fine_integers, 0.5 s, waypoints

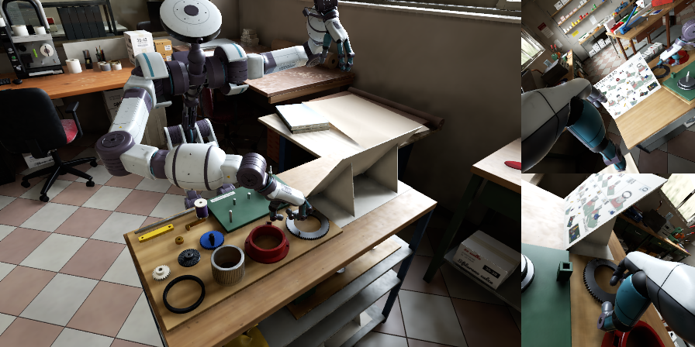R 854 35 38, 3 4 -100, 50 86 5, 24, tips 24 27 133, 25 90 135, 8 54 93. L 477 483 423, 0 0 -100, -100 0 0, 119, tips 21 14 152, 30 -130 154, 6 -130 154. Base. Camera 1467 -424 746, -72 41 -56, 49 87 0
85380,3550,3816,8122,30152,678,2449,2414,2709,13305,2503,8977,13494,847,5419,9299,47677,48341,42338,22215,-22204,-7,11900,2149,1363,15191,2991,-12961,15359,582,-13012,15448,0,0,0

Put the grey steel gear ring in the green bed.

85319,3664,828,8115,30142,688,2459,2416,2704,13301,2506,8982,13490,841,5424,9358,47661,48337,42332,22215,-22205,-7,11900,2150,1363,15191,2991,-12959,15360,582,-13011,15448,7,0,1
